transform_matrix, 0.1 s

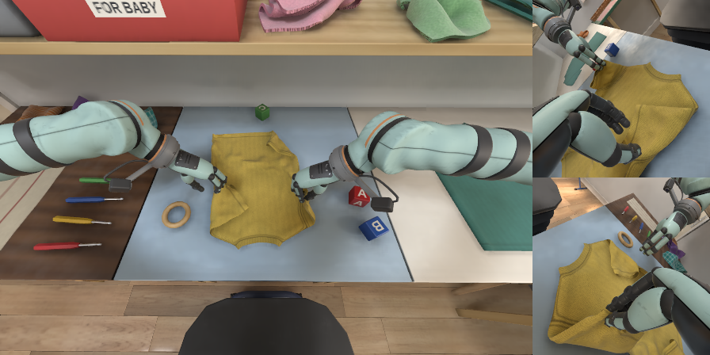R 412 -85 82, 0 0 -100, 13 99 0, 0, tips 13 31 106, 20 41 105, 5 41 107. L 434 137 82, 0 0 -100, 0 100 0, 24, tips 13 -21 105, 18 -57 105, 4 -58 105. Base. Head 0 40. Camera 229 0 449, 54 0 -84, 0 -100 0
right matrix: -0.991 0.134 -0.004 0.412 0.134 0.991 0.002 -0.085 0.004 0.002 -1.000 0.082; gripper: 0.000; thumb: 0.013 0.031 0.106; index: 0.020 0.041 0.105; middle: 0.005 0.041 0.107
left matrix: -1.000 -0.004 0.005 0.434 -0.004 1.000 0.000 0.137 -0.005 0.000 -1.000 0.082; gripper: 0.024; thumb: 0.013 -0.021 0.105; index: 0.018 -0.057 0.105; middle: 0.004 -0.058 0.105
base: 0.000 0.000 0.000
head: 0.000 0.700

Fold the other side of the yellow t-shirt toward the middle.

right matrix: -0.991 0.133 -0.005 0.412 0.133 0.991 0.001 -0.100 0.005 0.001 -1.000 0.089; thumb: 0.015 0.053 0.097; index: 0.016 0.029 0.100; middle: 0.004 0.032 0.102
left matrix: -0.995 -0.100 0.004 0.430 -0.100 0.995 0.000 0.121 -0.004 0.000 -1.000 0.079; index: 0.017 -0.058 0.105; middle: 0.004 -0.059 0.105
head: 0.002 0.699
